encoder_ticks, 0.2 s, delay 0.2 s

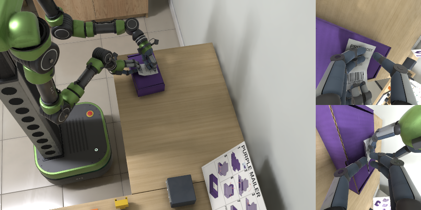R joints -45 -10 105 -15 -78 43, 468 6 878, 88 3 -47, 47 2 88, 4, tips 0 -10 145, 12 11 146, -12 11 146. L joints -8 4 86 70 -61 100, 549 4 868, 21 -49 -85, 32 -78 53, 16, tips 0 19 145, 12 -14 146, -12 -14 146. Torso joints 688. Base. Camera 285 -1038 2434, 13 46 -88, 97 -24 2
1541,1930,3243,1878,1156,2543,4,0,-10,145,12,11,146,-12,11,146,1963,2090,3029,2839,1349,3181,16,0,19,145,12,-14,146,-12,-14,146,688,0,0,2048

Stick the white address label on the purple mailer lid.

1542,1932,3246,1879,1151,2540,21,0,-21,145,12,17,146,-12,17,146,1963,2091,3011,2848,1353,3166,33,0,18,146,12,-31,150,-12,-31,150,687,0,0,2048
